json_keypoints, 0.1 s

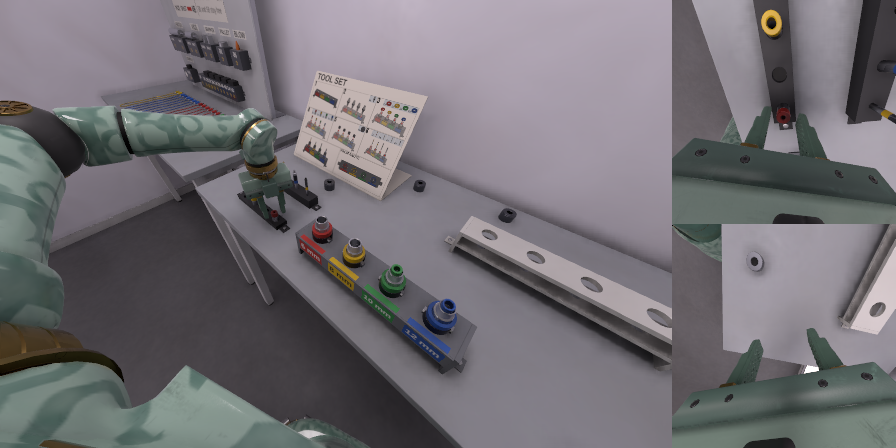R 312 -400 1053, 0 -1 -100, 99 11 0, 62. L 511 358 906, 0 0 -100, 77 -64 0, 35. Base. Head 23 46. Camera 166 31 1313, 64 27 -72, 39 -92 0
{"right": {"points": [312.2, -399.2, 1173.0, 271.4, -404.5, 1053.0, 353.3, -395.6, 1053.0]}, "left": {"points": [511.6, 357.4, 1026.0, 532.7, 340.2, 905.9, 490.0, 375.5, 906.2]}, "base": [0.0, 0.0, 0.000], "head": [0.400, 0.799]}

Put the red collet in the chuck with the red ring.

{"left": {"points": [511.3, 359.3, 1026.5, 519.2, 352.3, 906.6, 503.5, 365.2, 906.5]}, "base": [-0.1, -0.2, 0.000], "head": [0.399, 0.799]}
